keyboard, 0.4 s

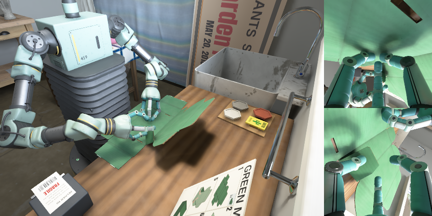R -61 512 558, 80 40 45, 38 -91 15, 56, tips 0 -36 146, 31 18 147, -31 18 147. L -60 572 680, -5 75 -66, 87 36 34, 11, tips 0 12 145, 12 -8 147, -12 -7 147. Base. Camera 1362, 0 60 80, 100 0 0

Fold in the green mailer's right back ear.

R> d4 f2 w2 L> d2 i1 e14 l1 x6 thumb 0 -37 -17 index -40 20 -23 middle 26 15 -19
